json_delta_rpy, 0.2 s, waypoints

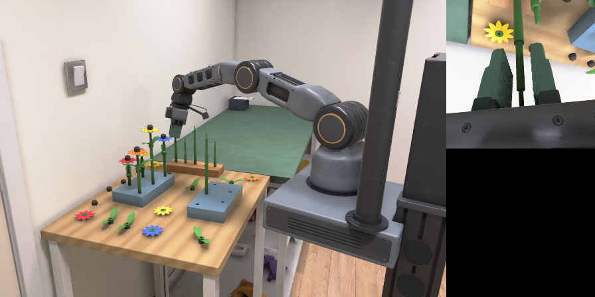R 710 -100 146, 16 16 -97, -71 71 -1, 22. Base. Camera -198 960 544, 52 -80 -31, -84 -55 1

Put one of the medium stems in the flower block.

{"arm": {"position": {"x": 0.1, "y": 0.0, "z": 0.9}, "grip": 0.00}, "base": {"forward": 0.1, "left": 0.0, "turn_left": 0.0}}
